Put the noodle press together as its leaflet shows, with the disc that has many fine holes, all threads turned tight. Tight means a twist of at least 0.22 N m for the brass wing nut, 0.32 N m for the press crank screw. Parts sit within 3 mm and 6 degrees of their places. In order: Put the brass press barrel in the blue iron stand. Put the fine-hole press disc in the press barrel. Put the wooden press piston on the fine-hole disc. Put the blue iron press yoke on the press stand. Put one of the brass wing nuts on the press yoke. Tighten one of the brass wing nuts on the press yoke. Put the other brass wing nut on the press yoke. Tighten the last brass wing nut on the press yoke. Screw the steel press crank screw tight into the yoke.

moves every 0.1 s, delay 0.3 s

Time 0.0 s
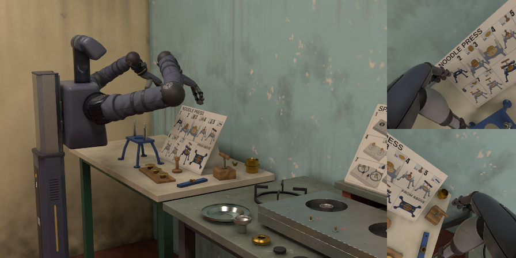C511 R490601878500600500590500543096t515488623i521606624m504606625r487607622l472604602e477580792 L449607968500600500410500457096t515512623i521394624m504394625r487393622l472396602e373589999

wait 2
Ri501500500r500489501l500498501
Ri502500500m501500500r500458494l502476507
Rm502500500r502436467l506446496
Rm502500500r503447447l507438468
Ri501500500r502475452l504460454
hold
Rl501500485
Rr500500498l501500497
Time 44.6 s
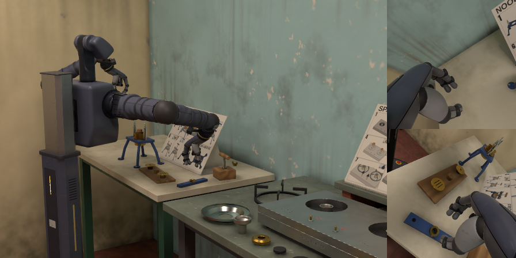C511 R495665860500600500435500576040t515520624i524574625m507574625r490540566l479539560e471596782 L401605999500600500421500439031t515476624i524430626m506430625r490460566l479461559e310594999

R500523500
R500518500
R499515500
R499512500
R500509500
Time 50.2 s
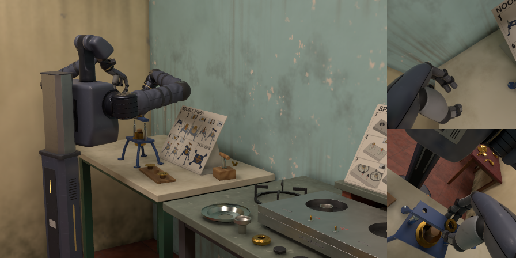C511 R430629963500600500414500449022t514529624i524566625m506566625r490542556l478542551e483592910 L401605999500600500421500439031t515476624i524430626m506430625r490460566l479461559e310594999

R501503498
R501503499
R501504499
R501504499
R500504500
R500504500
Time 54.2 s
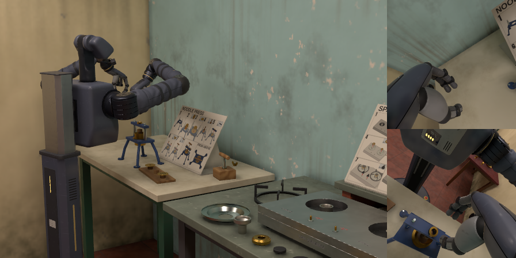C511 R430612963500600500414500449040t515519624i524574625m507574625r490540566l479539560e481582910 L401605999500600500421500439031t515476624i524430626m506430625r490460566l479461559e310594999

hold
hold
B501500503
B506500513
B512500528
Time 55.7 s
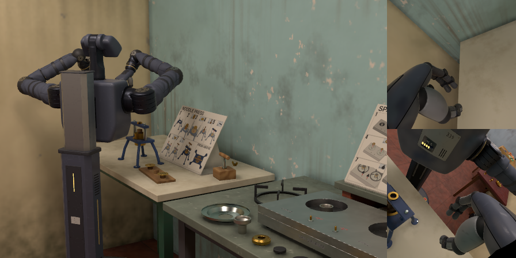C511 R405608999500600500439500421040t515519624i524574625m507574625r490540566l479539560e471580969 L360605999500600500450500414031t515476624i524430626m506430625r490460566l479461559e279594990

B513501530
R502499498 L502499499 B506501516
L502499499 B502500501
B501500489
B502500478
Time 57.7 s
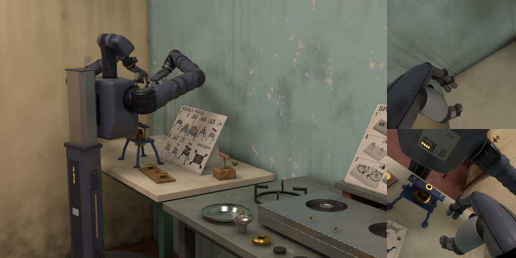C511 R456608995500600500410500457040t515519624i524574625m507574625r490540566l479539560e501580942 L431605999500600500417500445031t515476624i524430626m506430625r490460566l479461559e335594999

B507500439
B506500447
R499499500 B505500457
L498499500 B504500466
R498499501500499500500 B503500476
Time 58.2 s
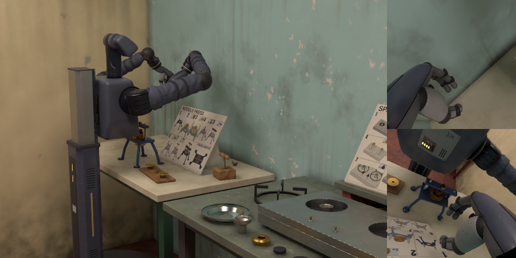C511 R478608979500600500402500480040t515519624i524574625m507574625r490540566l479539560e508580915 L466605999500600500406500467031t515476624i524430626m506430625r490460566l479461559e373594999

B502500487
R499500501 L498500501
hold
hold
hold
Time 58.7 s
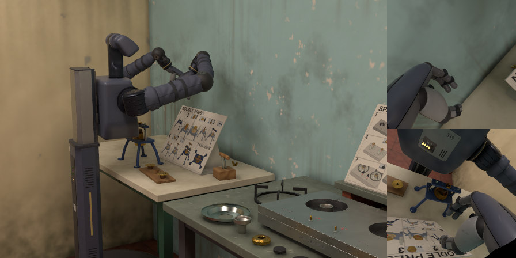C511 R485607971500600500401500489040t515519624i524574625m507574625r490540566l479539560e508580903 L478605999500600500403500476031t515476624i524430626m506430625r490460566l479461559e391594999

hold
R504501492500502500500t500503500i500497500m500498500 L500504500500503500500t500502500i500498500m500498500
R509501483500505500500t500504500l500500499 L500509501500506499500
R517502471500509500500t501511498i499494499m499495499r500501498l500500498 L500515501500510499500
R523503460500512500500t500503500i500498500m500499500r500501500l500500499e515504451 L500520501500514499500
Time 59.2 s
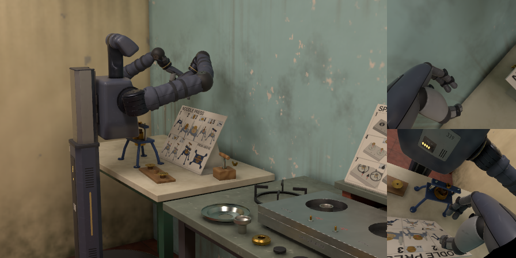C511 R485608971500600500401500490039t515519624i524573625m507574625r490540566l479539560e509581902 L478606999500600500402500478031t515476624i524430626m506430625r490460566l479461559e390594999

R527504454500515500500t500499500i500501500e513504442 L501524501500517498500
R528504451500515500500r500500501l500500501e509506440 L501526502500518498500
R527504451500515501500e505509442 L500527502500518498500
R528503451500515501500e500508442 L500527502500518498500
R528504451500516500500e496507446 L500526502499519498500
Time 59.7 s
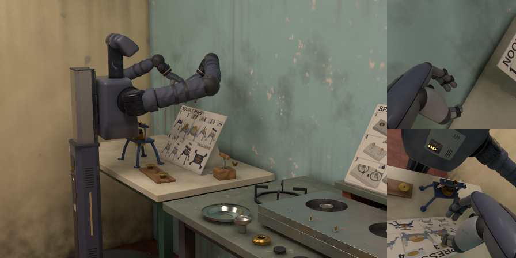C511 R495609953500600500401500510032t515524624i524570625m506571625r490541566l479539559e515583883 L478616999503600500400503501035t515478624i524429626m506428625r490460566l479461559e384598999

R528504451499516500500e492508448 L501526502499519499500
R528504451499515500500e489508452 L501527503500518498500
R528504452499515500500e486507454 L501527503499518498500
R528504452500515500500e484504458 L500527503499518498500
R528504452500515500500 L501527502499518498500
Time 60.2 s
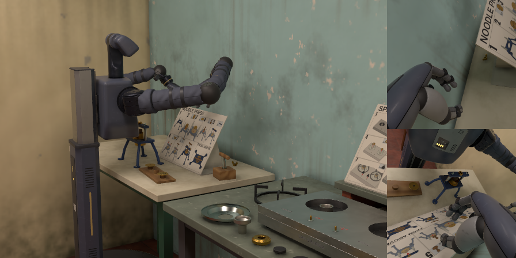C511 R512612923500600500409500541034t515522624i524572625m507572625r490541566l479539560e513588846 L478632999506600498408506538035t515478624i524429626m506428625r490460566l479461559e378602999

R529506452500515500500 L503528500499518498500
R531510455500516500500 L506530498499518498500
R534518462500516501500 L511533495498517498500
R537526471501516502500 L515535492497515498500
R537535486502514503500e499509497 L519536489497513497500
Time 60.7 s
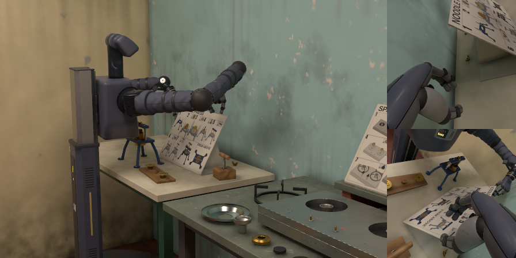C511 R528615897500600501425499566034t515522624i524572625m507572625r490541566l479539560e503592826 L480647999508599493426510566035t515478624i524429626m506428625r490460566l479461559e382607999

R536541498503512503500e504510505 L522535486497511497500
R532544510504509502500e509513512 L524532483496509497500
R529544517504508502500e511517518 L524529481496508498500
R526543522504507502500e512517521 L523523479497506498500
R522543524504506502500e512518523 L522518476498505499500
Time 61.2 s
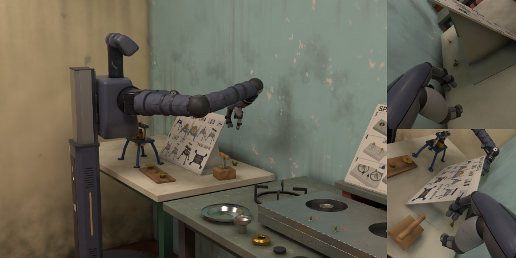C511 R545632890495600506442493581034t515522624i524572625m507572625r490541566l479539560e502597824 L489664999510599486443517580035t515478624i524429626m506428625r490460566l479461559e393615999

R516540526504504502500e511517524 L520512474499503499500
R511537528504503502500e510516524 L519507472499502500500
R504533529503502501500 L518503472499502500500e522503493
R499530529502502501500 L517502472
R496526529502501501500 L516501472500501501500
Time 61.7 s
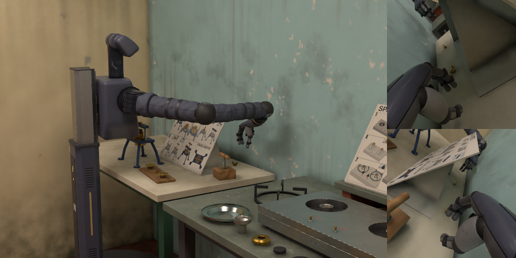C511 R557656904491599514452483586034t515522624i524572625m507572625r490541566l479539560e510608838 L502674999510597480451522584035t515478624i524429626m506428625r490460566l479461559e411625999

R493523528502500502500 L515501473500501501500
R491521527 L513501478500501500500
R491519526501500501500 L510501484500501500500
R492515521501499501500 L505500492
R494511516
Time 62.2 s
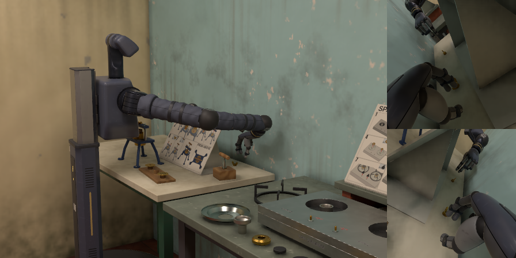C511 R555669918488598517454479586034t515522624i524572625m507572625r490541566l479539560e512614846 L510675997508597479453522585035t515478624i524429626m506428625r490460566l479461559e420626999

R496506508
hold
hold
hold
R497502506500500501500
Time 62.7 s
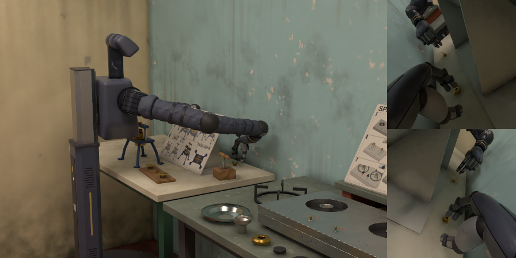C511 R552676927487597518453478586034t515522624i524572625m507572625r490541566l479539560e513619852 L512675994508597479454522586035t515478624i524429626m506428625r490460566l479461559e424627999

R492505513500499501500
R488508518499499501500e502501509
R487508519499499501500
R489507518498499500500
R490507516497499500500
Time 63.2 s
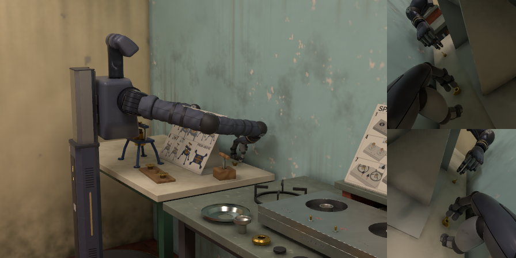C511 R550677930486597518453477585034t515522624i524572625m507572625r490541566l479539560e513620853 L512675994508597479454522586035t515478624i524429626m506428625r490460566l479461559e424627999

R493506512497500499500
R495505507497500498500
R497504504496500497500
R499504502496500498500
R500504501497500498500
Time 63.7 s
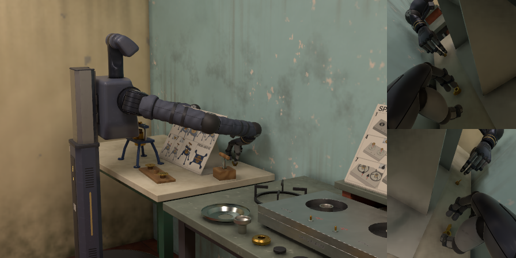C511 R545681938486598512452483586034t515522624i524572625m507572625r490541566l479539560e514620858 L512676994508597479454522586035t515478624i524429626m506428625r490460566l479461559e424627999

R500503500497500498500
R501502500498500497500
R502501500499500497500
R503500500499500497500
R503500500499500497500
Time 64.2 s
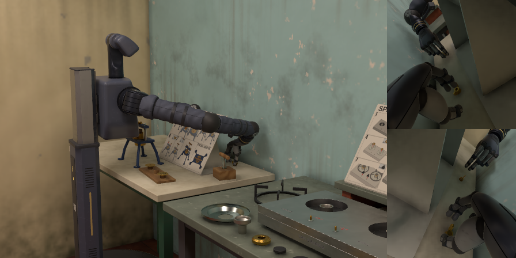C511 R545683939490599506451490587034t515522624i524572625m507572625r490541566l479539560e514619859 L512675994508597479454522586035t515478624i524429626m506428625r490460566l479461559e424627999

R503501501500500497500
R503501501500501497500
R503500502499501497500
R503500502499500497500
R502500502500500497500
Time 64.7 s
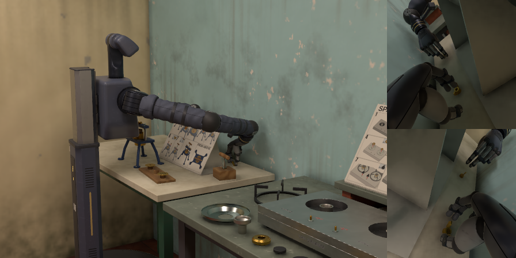C511 R546684939495600506451493587034t515522624i524572625m507572625r490541566l479539560e514619859 L512675994508597479454522586035t515478624i524429626m506428625r490460566l479461559e424627999

R502500502500500497500
R502500503500500497500
R501500504499500497500
R501500504499500497500
R501500503499500497500
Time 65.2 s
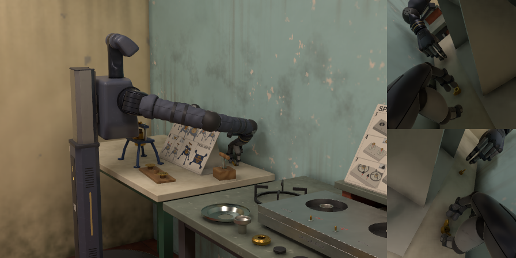C511 R548684940501600504451497587034t515522624i524572625m507572625r490541566l479539560e514618860 L512675994508597479454522586035t515478624i524429626m506428625r490460566l479461559e424627999

R501501500499500499500
R500501496499500501500
R500501494499500503500
R500501494499500503500
R500501495499500502500e502497502
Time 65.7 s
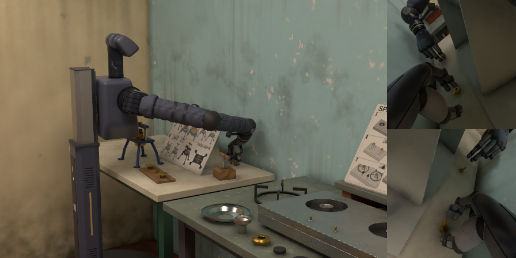C511 R549684941505600503451500587034t515522624i524572625m507572625r490541566l479539560e515618860 L512675994508597479454522586035t515478624i524429626m506428625r490460566l479461559e424627999

R500500495498500502500
hold
hold
hold
R500500500500501500500 L503503493
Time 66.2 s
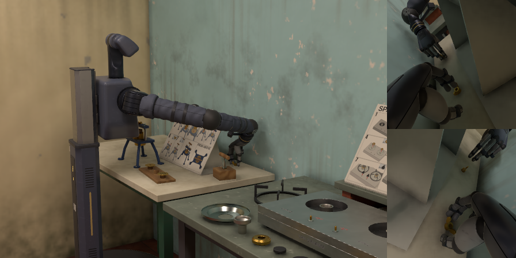C511 R549684938500600500451500587034t515522624i524572625m507572625r490541566l479539560e515617860 L512675994508597479454522586035t515478624i524429626m506428625r490460566l479461559e424627999

R500500501500503500500 L507506486499501501500
R501501501500504500500 L509508480
R501501500500503500500 L510508478500501501500e516502490
R501500501500503500500 L509508481501501501500e516499491
R501499501500504500500 L508507485503501502500e515499491
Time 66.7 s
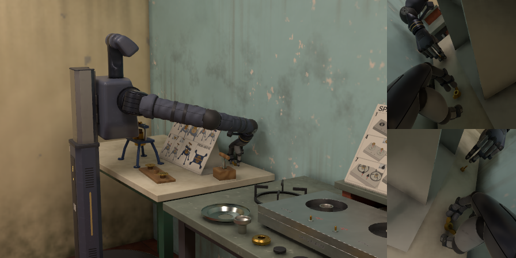C511 R549685938500600500454500589034t515522624i524572625m507572625r490541566l479539560e515617860 L514678989507597478454522586035t515478624i524429626m506428625r490460566l479461559e427629999

R501500501500504500500 L505506489504500502500e512499493
R501500501500503500500 L503505493504500502500
L502503497504500502500
L501503499504500502500
L500504500503500501500
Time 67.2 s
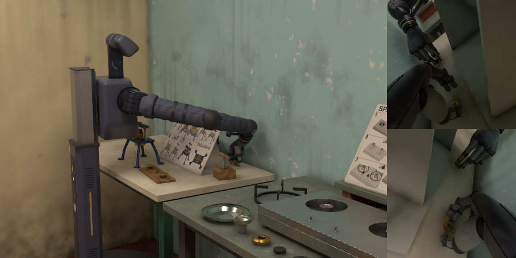C511 R550685939500600500460500592034t515522624i524572625m507572625r490541566l479539560e515617859 L518681982503599483454516587035t515478624i524429626m506428625r490460566l479461559e434628999

L500503500503500501500
L501502501503499500500
L503501502503499499500
L503500502503499499500
L503500502503499499500
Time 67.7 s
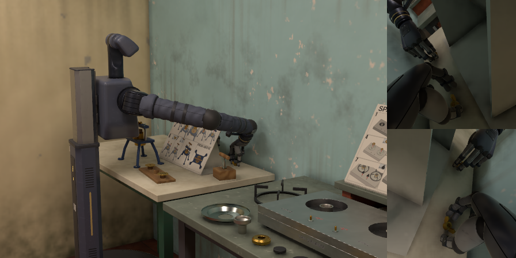C511 R550685939500600500460500592034t515522624i524572625m507572625r490541566l479539560e515617859 L518683982501599489454510588035t515478624i524429626m506428625r490460566l479461559e436627999

L503500501503499499500
L504500501503499499500
L504500501503499499500
L504501501503499499500
L504500501503499499500
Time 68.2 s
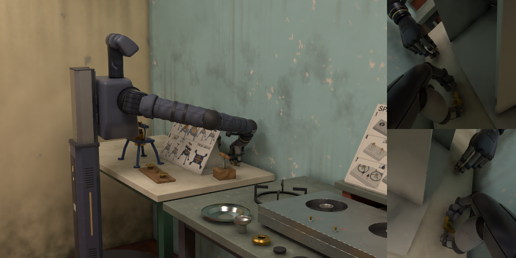C511 R550685939500600500460500592034t515522624i524572625m507572625r490541566l479539560e515617859 L520683983503600494452506588035t515478624i524429626m506428625r490460566l479461559e437626999

L504500501503499499500
L504500501502499500500
L504500501502498500500
L502501501502498500500
hold
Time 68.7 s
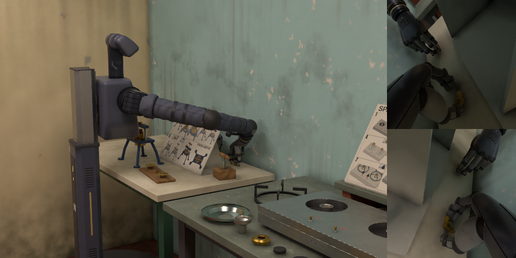C511 R550685939500600500460500592034t515522624i524572625m507572625r490541566l479539560e515617859 L523684984504600500451502587035t515478624i524429626m506428625r490460566l479461559e439624999

L497501501500499502500
L495501502499499503500
L495501503499499502500
L495501503499499502500
hold
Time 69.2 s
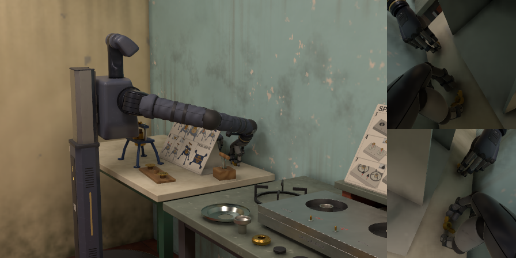C511 R550685939500600500460500592034t515522624i524572625m507572625r490541566l479539560e515617859 L522684984502600501448500586035t515478624i524429626m506428625r490460566l479461559e439624999

hold
hold
Rt500505500i500495500m500495500 Lt500495500i500506500m500505500
hold
Ri500495500 Lt500495500i500506500m500505500
Rt500503500i500495500m500495500 Lt500496500i500506500m500505500
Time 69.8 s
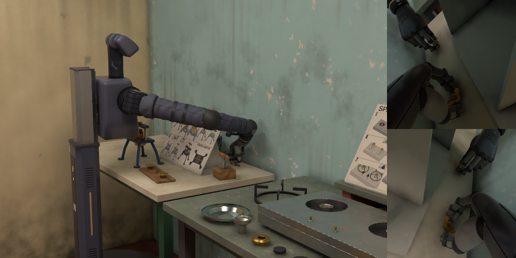C511 R550685939500600500460500592033t515523624i524571625m507571625r490541566l479539560e515617859 L521684985500600500447500585033t515477624i524429626m506429625r490460566l479461559e438624999

Rt500503500i500495500m500495500 Lt500496500i500506500m500505500
Rt500503500i500495500m500495500 Lt500496500i500506500m500505500
Rt500503500i500495500m500495500 Lt500496500i500507500m500505500
Rt500503500i500495500m500495500 Lt500496500i500507500m500505500
Rt499504500i500494500m500495500 Lt500496500i500507500m500505500
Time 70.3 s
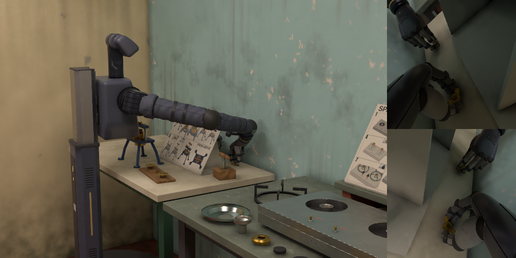C511 R550685939500600500460500592019t515529624i524562625m507563625r490541566l479539560e515617859 L521684985500600500448500585017t515470624i524439626m506437625r490460566l479461559e438624999

Ri500494500m500495500 Lt499500500i500502499m500505500
Rt500504500m500495500 Li499501499m500505500
Rt500499500i499500499m500495500 Lm500505500
Rt501502500i499497499m500499500 Lt501496499i499504499m500501499
Rt501507498i499495498m499498498r500500499l500500499 Lt501491498i499506499m500501499r500500499l500500499
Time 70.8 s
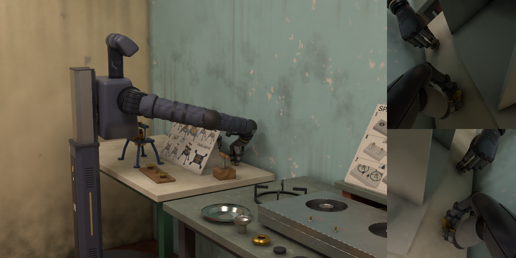C511 R549685939500600500460500592009t514532625i525556626m507556625r490541566l479539560e515617859 L521684985500600500448500585010t514469625i524444626m506444626r490460566l479461559e438624999

Rt501512497i499493499m499498498r500500497l500500497 Lt501488497i499507498m500502498r500500497l501500497
Rt501510497l501500497 Li499506498
Rr500500497 Lm500504498r500500497
Rt501509498i498494498m500497499r500500497l501501498 Lt502490497r500500497l500500498
R500497498501500500500l500500498 L498497502498500499500i498506498l500500498
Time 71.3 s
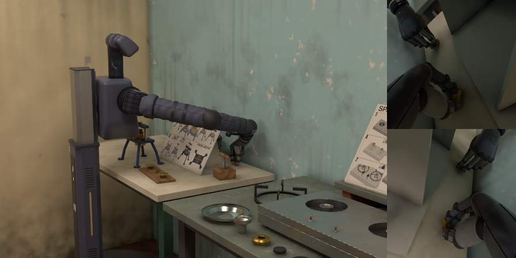C511 R549684939500600500460500592007t514533624i524556626m506554625r490541564l479539557e515617859 L521684985500600500448500585008t514468624i524445626m506445625r490460563l479461557e438624999

R501490495i498493497r500500497l500500498 L496492505496501498500r500500497l500500498
R504484487503499501500t502510497r500500497l500500498 L491488512494501497500r500500497l501499498
R508483475506498503500l500501498 L484486521492501495500l501499498e473500518
R512483464507498504500t502511497r500501497l500501498 L479487528492501495500t502489497i498508497r500499498l500499498
R514480459506500503500m500496498l500501498 L477488531492500496500m500505498l500499498
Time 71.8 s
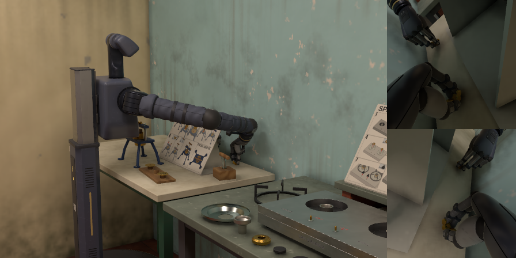C511 R550682937500600501460499592007t514532625i524555626m506554625r490540560l479539555e515616858 L520682986502600496448504586007t514467624i524445626m506445625r490460560l479461554e437624999

R514476457503502501500t502511497e494489473 L475490534494499497500t502487497r500499498
R514473456501503500500t502512496i499492497r499501499l500501499e493484473 L472493538497499498500r499499499l500499499
R510468457499506500500l500501499 L471493539499498500500m499505497
R505465457498510500500r499501499 L470491539500497501500r499498499
R497463462498513500500r500501499 L469485536501495501500
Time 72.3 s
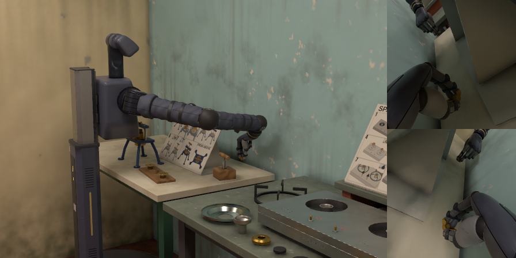C511 R557669915496599511461488591007t514533624i524555626m506554625r490541557l478541552e511612842 L506676999510598484449519584007t514467625i524445626m507445625r490459557l479459551e415624999

R488463470497516500500 L467478532503492502500
R481463478497518500500 L465471527504489503500e459474510
R478465482497519500500 L465465523504487504500e458470508
R477467484497519500500 L466462516504485505500
R477468485497519500500e473488473 L468460509504483504500
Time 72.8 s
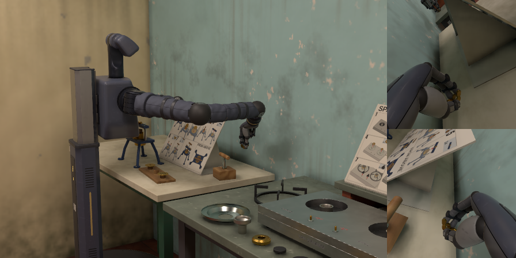C511 R554650897499600507486493599006t514533624i525555626m506554625r490543556l478542551e500603821 L489666999510599489438515577007t514467625i524445626m506446625r490457556l478458551e394615999

R478469486497518501500 L470460502503482504500
R478470487497517501500 L472462497502481504500
R482476490498515501500 L476464492502481503500
R489483493499510501500 L478464489501481503500
R494491495499506501500 L480466488500482503500
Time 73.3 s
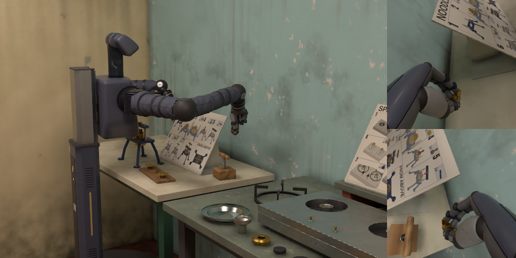C511 R543634889500600502517498599006t514533624i525555626m506554625r490543556l478542551e489598809 L473647999505600496418506557007t514467625i524445626m506446625r490457556l478458551e376604999

R498496498 L481469489500483503500
L485474491501485502500t502487496m500504499
L489482493500490502500
L494490496500494501500
L498496499
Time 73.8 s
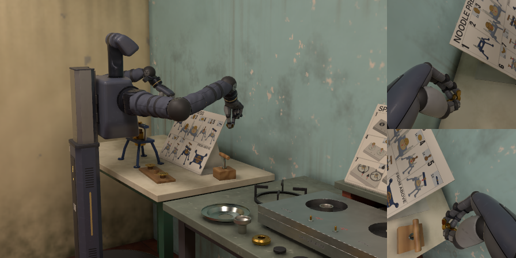C511 R539628886500600500531500595006t514533624i525555626m506554625r490543556l478542551e483597804 L461628999501600500403501525007t514467625i524445626m506446625r490457556l478458551e364598999

hold
hold
R500500501 B497500500
B488500503
B475500509
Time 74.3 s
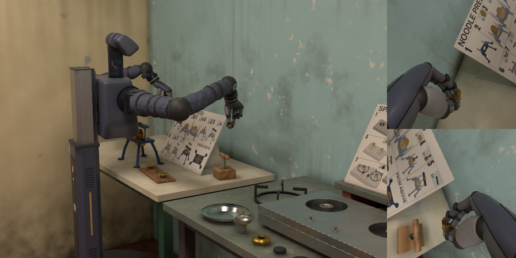C511 R539628886500600500530500595006t514533624i525555626m506554625r490543556l478542551e483597804 L459625999500600500402500519007t514467625i524445626m506445626r490457556l478458551e363598999

B462499514
R495497498 B451499518
B443499519
B439499520
R500500500t503512497i497492497 L499499499 B437499522
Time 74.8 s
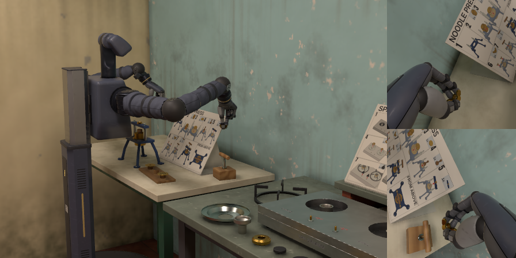C511 R529628886499600500527500596006t514533624i525555626m506554625r490543556l478542551e477597803 L445625999500600500401500517007t514467625i524445626m506445626r490457556l478458551e351598999

L499500500 B438499521
B443499520
B450499517
R502501500 B460499513
B472500508
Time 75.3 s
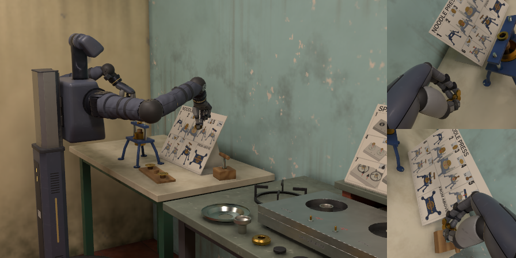C511 R500628881500600500520500598007t514533624i524555626m506554625r490543556l478542551e456597795 L407625999500600500400500509007t514467625i524445626m506445626r490457556l478458551e312598999

B486500504
L503501501
hold
hold
Lt502488496m500505497
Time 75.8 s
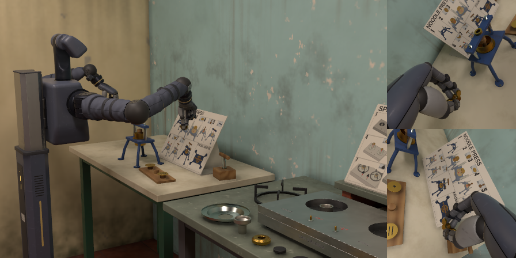C511 R487627878500600500516500599007t514533624i524555626m506554625r490543556l478542551e444597790 L389625999501600500400501505007t514467625i524445626m506445626r490457556l478458551e290598999

hold
hold
hold
R496499507500502500500
R489496514500504500500
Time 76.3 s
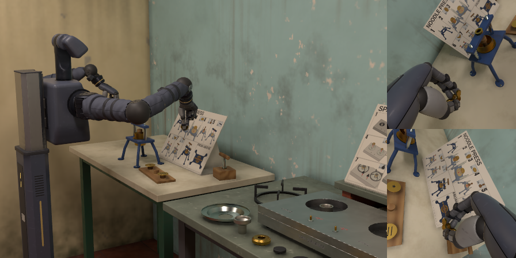C511 R487628878500600500516500599007t514533624i524555626m506554625r490543556l478542551e444597790 L389625999500600500400500505007t514467624i524445626m506445625r490457556l478458551e290598999

R481494525500507500500
R476492534500510499500
R472491540500511499500
R470491543500512500500
R469491544500512500500e523487532
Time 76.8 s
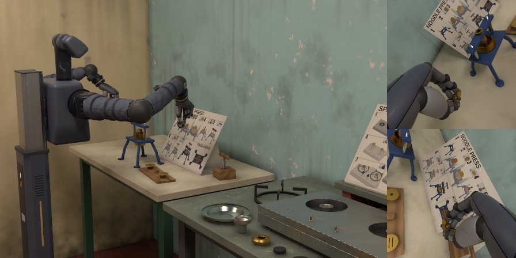C511 R481626889500600500526500596007t514533624i524555626m506554625r490543556l478542551e448596793 L390625999500600500400500505007t514467624i524445626m506445625r490457556l478458551e290598999

R470491544500512500500
R470490543500511500500
R469490543501510501500
R469490543501510500500
R469492543500509500500e514478557
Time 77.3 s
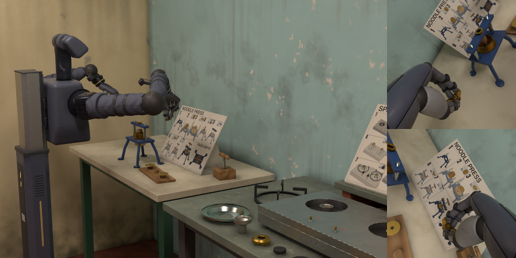C511 R464621912500600499546500589007t514533624i524555626m506554625r490543556l478542551e460589812 L390625999500600500400500505007t514467624i524445626m506445625r490457556l478458551e290598999

R469495544500508500500e509477559
R469499544500507500500
R470507542500506500500
R472514539501504500500
R478521530501503500500
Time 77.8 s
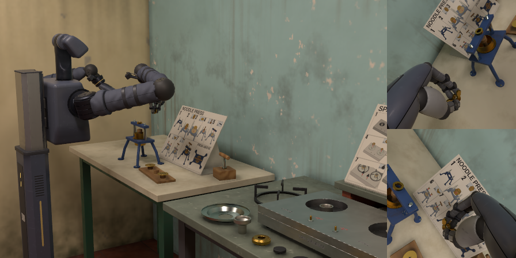C511 R449617933500600500559500581007t514533624i524555626m506554625r490543556l478542551e466580836 L390625999500600500400500505007t514467624i524445626m506445625r490457556l478458551e290597999

R485524520
R492521510e499506515
R498516502
R500507499
R500502499
